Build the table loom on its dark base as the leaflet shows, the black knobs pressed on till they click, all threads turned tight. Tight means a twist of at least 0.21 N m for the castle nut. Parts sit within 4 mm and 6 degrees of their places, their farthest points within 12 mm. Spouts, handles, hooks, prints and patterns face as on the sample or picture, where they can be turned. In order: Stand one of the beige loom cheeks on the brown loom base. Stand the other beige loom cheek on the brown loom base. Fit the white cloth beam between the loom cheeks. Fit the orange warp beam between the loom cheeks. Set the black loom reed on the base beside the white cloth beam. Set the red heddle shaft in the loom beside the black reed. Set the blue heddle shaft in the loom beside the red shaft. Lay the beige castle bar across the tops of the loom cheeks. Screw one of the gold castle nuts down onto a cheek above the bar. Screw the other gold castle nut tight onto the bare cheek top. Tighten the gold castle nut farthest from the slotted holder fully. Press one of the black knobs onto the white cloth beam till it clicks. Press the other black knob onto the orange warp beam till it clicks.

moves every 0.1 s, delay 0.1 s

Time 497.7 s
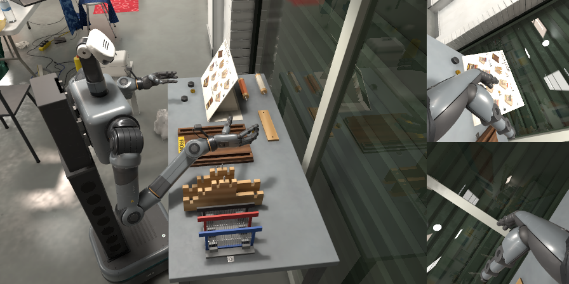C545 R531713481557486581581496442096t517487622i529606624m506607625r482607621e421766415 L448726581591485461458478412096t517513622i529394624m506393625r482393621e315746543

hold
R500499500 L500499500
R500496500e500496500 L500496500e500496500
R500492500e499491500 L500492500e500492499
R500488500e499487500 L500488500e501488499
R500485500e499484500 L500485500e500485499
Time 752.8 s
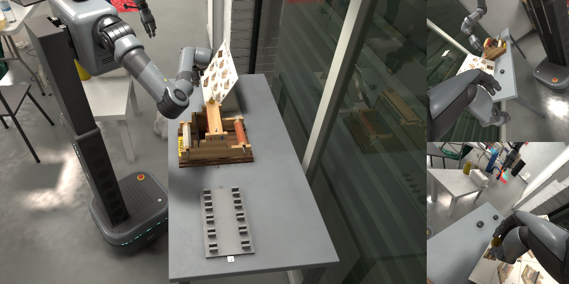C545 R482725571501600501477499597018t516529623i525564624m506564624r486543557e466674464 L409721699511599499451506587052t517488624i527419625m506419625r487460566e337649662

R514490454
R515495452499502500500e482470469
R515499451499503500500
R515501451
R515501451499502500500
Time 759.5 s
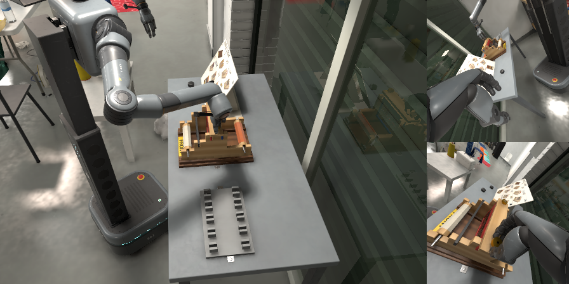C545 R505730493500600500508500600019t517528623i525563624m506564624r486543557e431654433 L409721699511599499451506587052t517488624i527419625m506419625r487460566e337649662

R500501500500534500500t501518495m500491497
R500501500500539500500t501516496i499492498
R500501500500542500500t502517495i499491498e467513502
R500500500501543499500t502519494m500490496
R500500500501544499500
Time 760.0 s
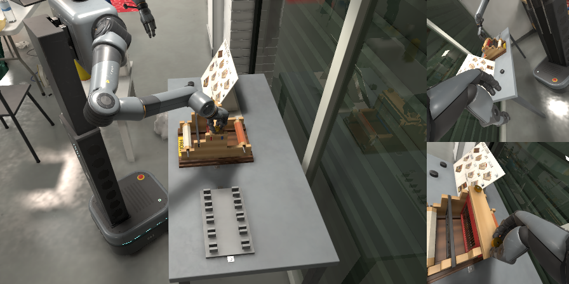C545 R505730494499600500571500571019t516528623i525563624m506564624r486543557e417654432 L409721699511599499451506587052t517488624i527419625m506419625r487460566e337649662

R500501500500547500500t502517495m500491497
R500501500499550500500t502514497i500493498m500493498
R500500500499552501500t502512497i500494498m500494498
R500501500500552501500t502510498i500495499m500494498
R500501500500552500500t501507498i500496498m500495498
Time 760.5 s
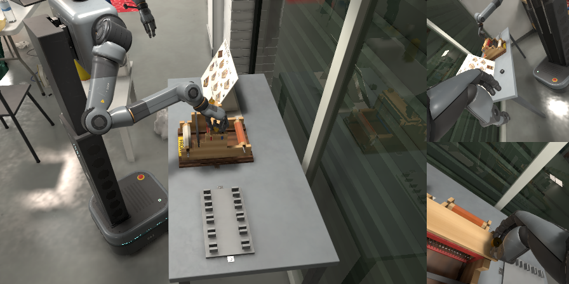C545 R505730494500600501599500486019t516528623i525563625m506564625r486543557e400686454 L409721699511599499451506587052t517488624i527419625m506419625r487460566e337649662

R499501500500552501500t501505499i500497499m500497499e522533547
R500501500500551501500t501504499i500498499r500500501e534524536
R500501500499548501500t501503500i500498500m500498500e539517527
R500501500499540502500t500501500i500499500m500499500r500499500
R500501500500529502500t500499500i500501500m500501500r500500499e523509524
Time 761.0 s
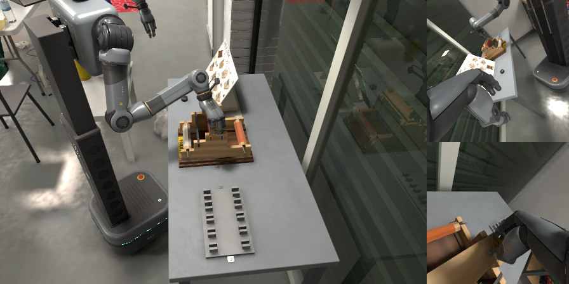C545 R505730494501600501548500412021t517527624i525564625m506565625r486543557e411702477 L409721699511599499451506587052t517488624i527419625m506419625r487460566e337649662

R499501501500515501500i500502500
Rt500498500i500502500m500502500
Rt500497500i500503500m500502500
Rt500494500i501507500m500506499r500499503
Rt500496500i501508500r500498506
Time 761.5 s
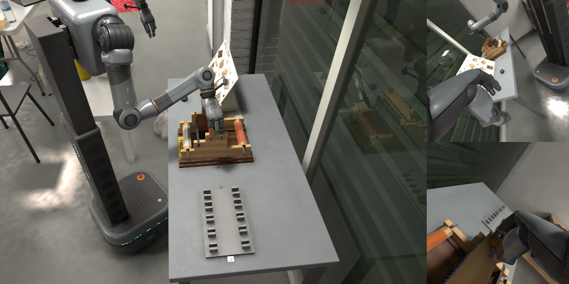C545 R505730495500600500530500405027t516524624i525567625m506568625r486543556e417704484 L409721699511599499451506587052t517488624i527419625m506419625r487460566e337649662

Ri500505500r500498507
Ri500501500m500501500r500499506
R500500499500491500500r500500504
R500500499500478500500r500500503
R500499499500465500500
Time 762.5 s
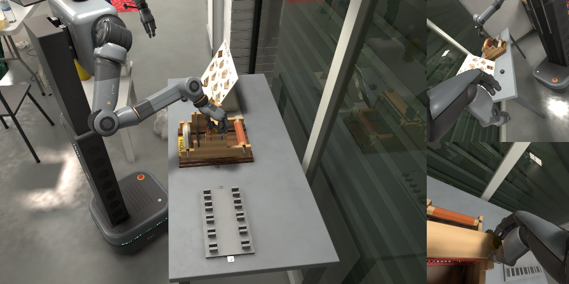C545 R505730494499600499597501475035t516521624i526572625m506573624r487540566e404689457 L409721699511599499451506587052t517488624i527419625m506419625r487460566e337649662

R500499500501446499500t500506500i500495500m500496500
R500499499501447499500
R501499499501454500500t500505500i500495500m500496500
R501499500501465500500t500504500i500495500m500496500e540440480
R502499501501487500500m500496500
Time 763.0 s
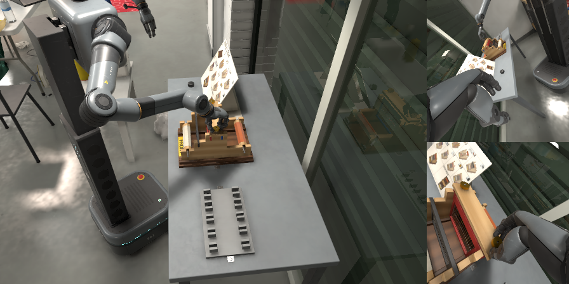C545 R504730493499600499577501564025t516527624i525567625m506568624r487540566e415654432 L409721699511599499451506587052t517488624i527419625m506419625r487460566e337649662

R501499501501513500500t501506498i500497499m500498499
R499500500500532500500t502517495i500494498m500495498r500500497
R500500500500545499500t503526491i499490497m500492496
R501500501500552499500i499489497m500492497r500500497
R502499502500554500500t504524492i499486496m500490497r500500497
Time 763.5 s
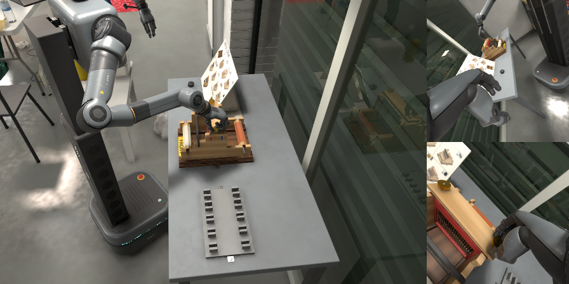C545 R504731493499600500594501534019t516530623i525566624m506565623r487540564e407667438 L409721699511599499451506587052t517488624i527419625m506419625r487460566e337649662

R503499502500554500500r500500497
R502500501499555500500r500500497e512547553
R502500500499555500500t505522493i499488497m500492497r500500497
R502500500500555500500t504518495i499491498m500494498
R501500501500548500500t502509498i500496499m500497499r500500499e529526550
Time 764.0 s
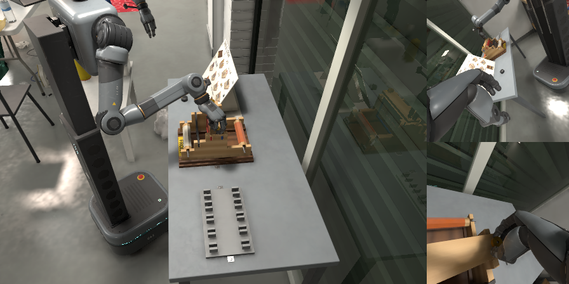C545 R505730494500600501572501430018t515530623i525565625m506563624r487540559e406696467 L409721699511599499451506587052t517488624i527419625m506419625r487460566e337649662

R501500501499538500500t500501500i500500499m500501500r500500502
R501500500499525500500t500499500i500501500
Rt500499500i500502500m500501500
Rt501499500i500502500m500502500
R500500500500501500500t501498500i500503500m500503500
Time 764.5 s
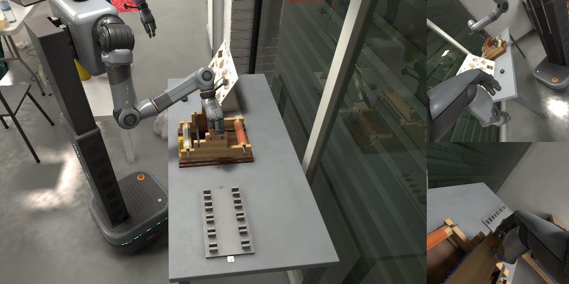C545 R505730494500600500531500405023t514527624i525567625m506566624r487540561e417705485 L409721699511599499451506587052t517488624i527419625m506419625r487460566e337649662

Rt501493499i500505500m500507500r500500502
Rt502494499m500505500r500500504
R500500500500499500500t501496500r500500504
R500499500500489500500r500500503
R500499499500476500500m500501501r500500502
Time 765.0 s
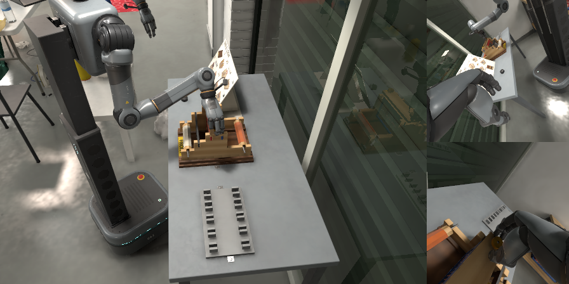C545 R505730495500600501533501406035t516521623i526572625m506572624r487540565e417705485 L409721699511599499451506587052t517488624i527419625m506419625r487460566e337649662

R499499499500462500500e478483458
R499499499500452500500r500500501
R499499499500447500500e474465444
R499499500500446500500
R499500501501446500500e488452446
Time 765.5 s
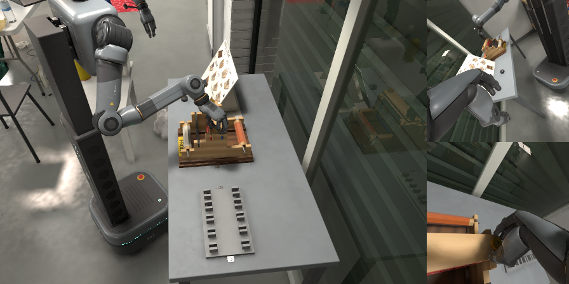C545 R505730494499600499591501460036t516521623i526572625m506573625r487540566e405694463 L409721699511599499451506587052t517488624i527419625m506419625r487460566e337649662

R500500500501446500500t501502500i500498500m500497500
R500499499501446500500t501505500i500495500m500494500
R500499499502447499500e533425454
R501499500502456499500t500504500i500495500m500494500e538434468
R502498500501469500500t500504500i500496500e527465487
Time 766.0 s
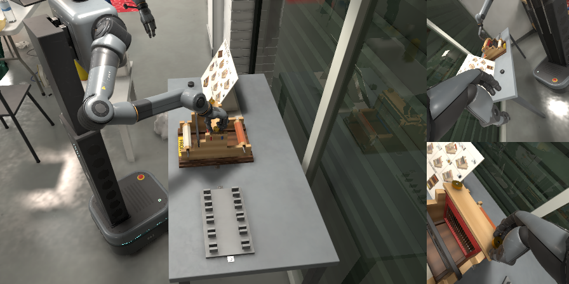C545 R504731494499600499587501548027t517524623i525568625m506568625r487540567e410661435 L409721699511599499451506587052t517488624i527419625m506419625r487460566e337649662

R501499500500493500500m500499500e498506502
R500499500500517500500t500501500i500499500m500498499
R498500500500535500500t501510497i500495498m500494497r500500498e464555528
R499500500500546500500t502520494i499490497m500490496r500500497
R500500500500552500500t503524492i499487496m500488495
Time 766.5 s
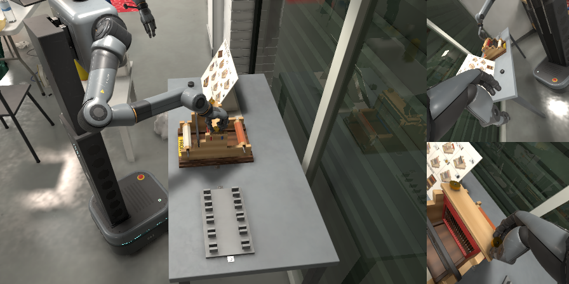C545 R505730494499600500592501539020t517528623i525565625m506564624r487540566e407667438 L409721699511599499451506587052t517488624i527419625m506419625r487460566e337649662

R501500501499554500500t503522493r500500497
R501500501499554500500t503523492i499486495m500488495r500500497
R501500500499554500500i499486496e513541555
R500500500499554500500t503521493i499488496m500489496r500500497e526532548
R500500501500553500500t503518495i499490497m500491497e536523537
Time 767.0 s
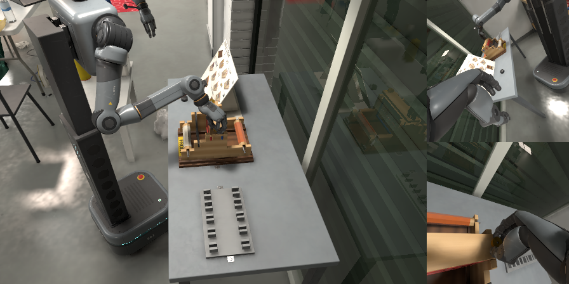C545 R505730494499600501582501442018t516529623i525565624m506563624r487540561e403696468 L409721699511599499451506587052t517488624i527419625m506419625r487460566e337649662

R501500500500546500500t501507498i500496499m500496499r500500499e535516529
R501500500499535501500t500499500i500500499m500500499r500500502
R500500500499521501500t500499500i500501500m500501500
Rt500499500i500502500m500501500
R500500500t501498500i500502500m500502500
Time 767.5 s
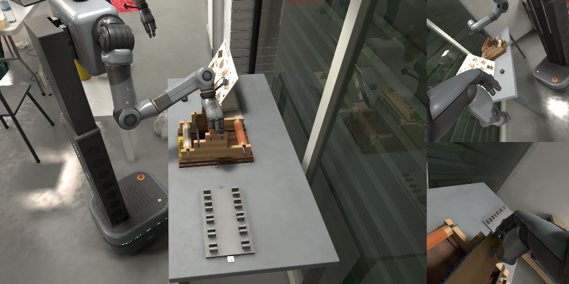C545 R505730494500600501530501405022t516527623i525566624m506565624r487540561e417704484 L409721699511599499451506587052t517488624i527419625m506419625r487460566e337649662

Rt501496500i500504500m500504500
Rt501494500i501506500m500508500r500500502
Rt500496500i500504500m500506500r500500504
R500500500500497500500t500498500r500500504
R500500500500485500500i500501500r500500503
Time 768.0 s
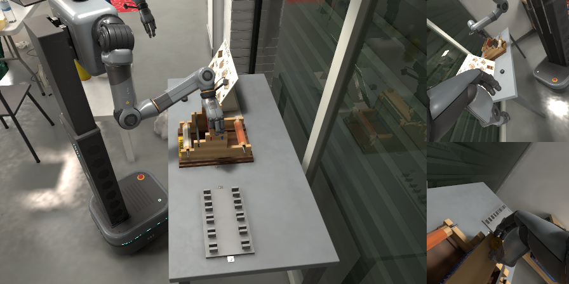C545 R505730495499600500531500405034t516521623i526572624m506572624r487540564e417705484 L409721699511599499451506587052t517488624i527419625m506419625r487460566e337649662

R499499499500472500500e482489468
R499498498500459499500
R499499499500450500500e472470446
R499499500500447500500
R499500500501446500500e482456446
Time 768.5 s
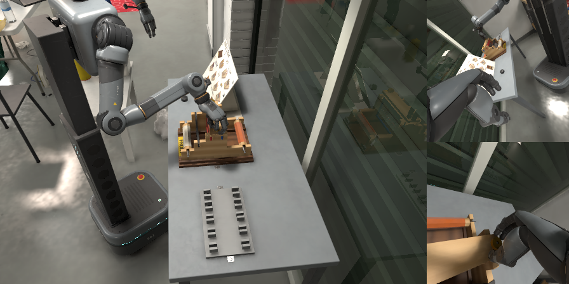C545 R505730494499600499585501447035t516521623i526573624m506573624r487540566e408696466 L409721699511599499451506587052t517488624i527419625m506419625r487460566e337649662

R500499500501446500500
R500499500501446499500t500503500i500497500m500496500e505441448
R500499500501446499500t500505500i500496500m500495500
R500499500501449500500i500496500
R501499499501459500500t500504500i500496500m500495500e537440475
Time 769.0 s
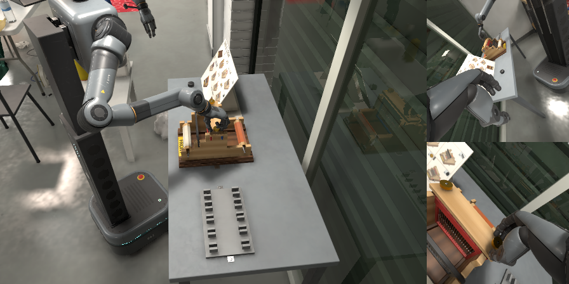C545 R504730494499600499590501544029t516524623i526570624m506569624r487540566e408666437 L409721699511599499451506587052t517488624i527419625m506419625r487460566e337649662

R502499500501475500500t500503500i500496500m500496500e518476492
R501499500501500500500t500503500i500496500m500501500e490516505
R499499500500523500500t501501500i500501500m500499500e470544517
R499499500500539500500t501511497i500497499m500495498r500500498
R500500500500548499500t502520494i499491497m500490496r500500497
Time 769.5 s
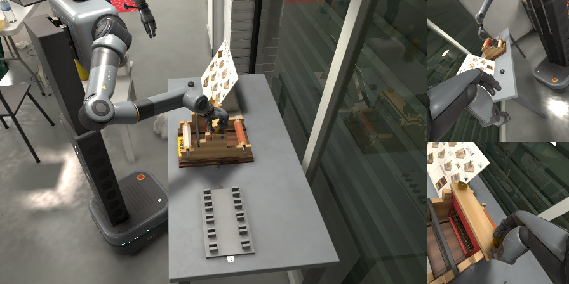C545 R505730493499600500587501550023t517527623i525567624m506566625r487540566e411661435 L409721699511599499451506587052t517488624i527419625m506419625r487460566e337649662

R501501501500552500500t503523492i499488496m500489495
R501500501499554500500t503521493r500500497
R501500501499555500500t503522492i499487496m500489496r500500497e506547555
R502500500499554500500i499488497
R501500500499554500500r500500497e528533550
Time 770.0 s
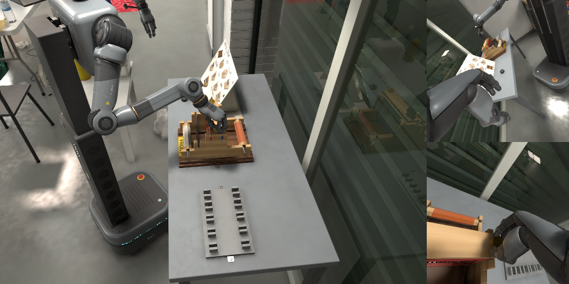C545 R505730494499600501589501454018t516530623i525565624m506564623r487540562e401692462 L409721699511599499451506587052t517488624i527419625m506419625r487460566e337649662

R501500500500552500500t503516495i499492498m500493497r500500498e535523541
R501500500499543500500t501504499i500497499m500498499r500500501
R501500500499531501500t500499500i500500499m500501500
R501500500500516501500t500499500i500501500m500501500e514505514
R500500499500505500500t500499500i500502500m500501500
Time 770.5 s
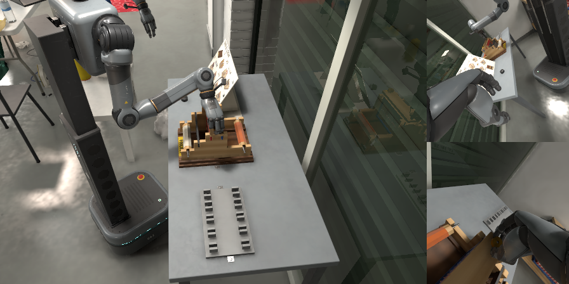C545 R505730495500600501532501405021t515528623i525567624m506566624r487540561e416704485 L409721699511599499451506587052t517488624i527419625m506419625r487460566e337649662

R500500499t501498500i500503500m500502500
Rt501495500i500505500m500505500r500500501
Rt501494500m500506500r500500503
Rt501495501r500500504
R500500500499493500500
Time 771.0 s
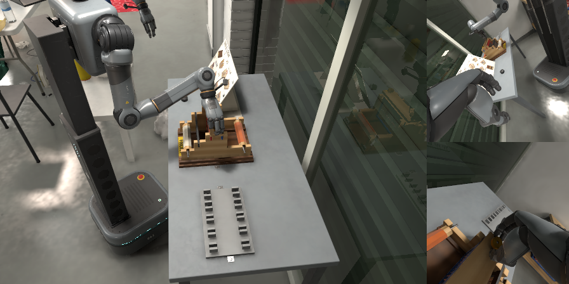C545 R505730494500600501530501405032t516523623i526572624m506571624r487540563e417705485 L409721699511599499451506587052t517488624i527419625m506419625r487460566e337649662

R500499499499481500500r500500502
R499499498500468500500
R499499499501456500500r500500501e474478452
R499499500500448500500
R499499500500446500500
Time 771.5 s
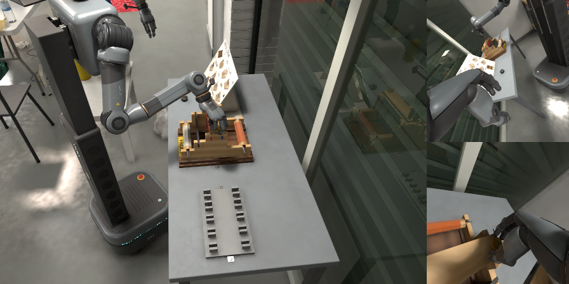C545 R505730494499600500576500435035t517521624i526572624m506572624r487540566e409699471 L409721699511599499451506587052t517488624i527419625m506419625r487460566e337649662

R499500500501446500500e485454446
R500500500501446500500
R500499500501446500500t500506500i500497501m500496501
R500499500501446500500
R501499499501452500500i500496500m500496500
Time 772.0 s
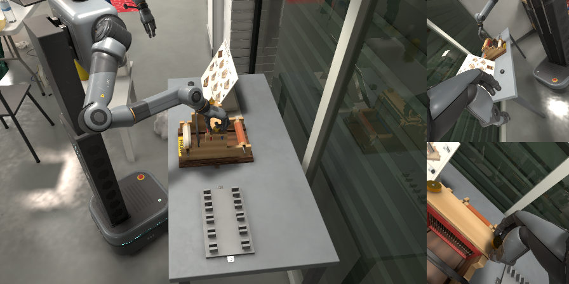C545 R504730494499600499595501532031t517523624i526571625m506571625r487540566e405673442 L409721699511599499451506587052t517488624i527419625m506419625r487460566e337649662

R501499499501463500500t500505500i499494500m500495500e534448478
Rt501505499i500496499m500497499e509490496
R501499500501508500500t500501500i500498500m500498500
R500499500501529500500t500506498i500497499m500497499e467548522
R499500501500543499500t501516495i499493498m500493497r500500498
